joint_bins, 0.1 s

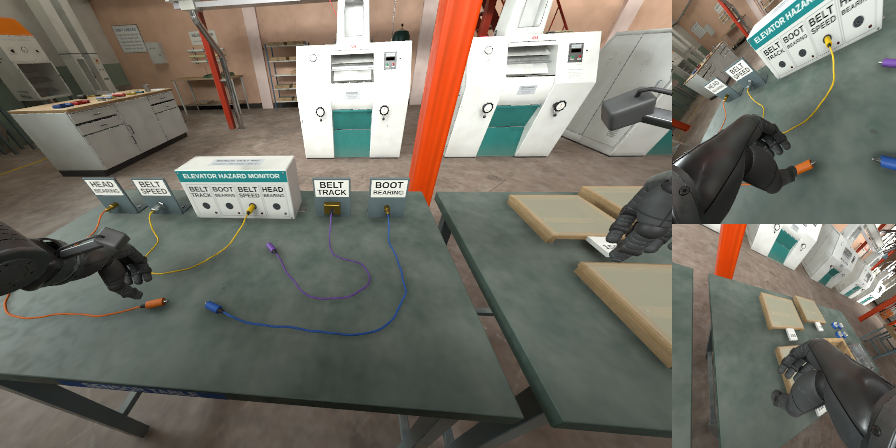R joints 143 58 -105 115 83 -98 84, 468 -292 200, 1 2 -100, 84 -54 0, 26, tips 15 26 124, 21 67 125, 4 67 125, -12 68 122, -28 70 109. L joints 136 112 -103 132 65 -90 50, 337 487 64, 3 -2 -100, -84 -54 -2, 26, tips 15 -26 124, 21 -67 125, 4 -67 125, -13 -68 122, -27 -69 109. Torso joints 185. Base. Head 14 29. Camera 161 23 421, 76 21 -61, 24 -97 -4

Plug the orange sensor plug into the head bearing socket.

128 128 128 128 128 128 128 69 128 128 128 128 128 128 128 128 128 128 128 128 128 128 128 130 130 128 128 128 128 121 69 128 128 128 128 128 128 128 128 128 128 128 128 128 128 128 128 128 128 128 128 128
